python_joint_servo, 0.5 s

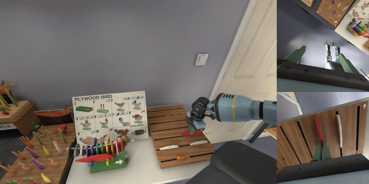R joints 88 83 -97 96 -96 66 -56, 378 -538 33, 0 -1 -100, -94 33 0, 5. L joints 7 132 38 111 137 -94 41, 344 304 460, 0 0 -100, 0 -100 0, 110. Torso joints 477. Base. Head -28 32. Camera 143 -43 600, 74 -40 -53, -48 -88 0
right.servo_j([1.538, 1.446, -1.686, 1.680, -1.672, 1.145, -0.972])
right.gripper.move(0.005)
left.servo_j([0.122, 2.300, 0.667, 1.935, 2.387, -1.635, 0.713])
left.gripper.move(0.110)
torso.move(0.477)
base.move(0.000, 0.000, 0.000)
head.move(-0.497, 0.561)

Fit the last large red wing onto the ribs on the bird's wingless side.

right.servo_j([1.580, 1.478, -1.636, 1.735, -1.664, 1.237, -0.957])
right.gripper.move(0.000)
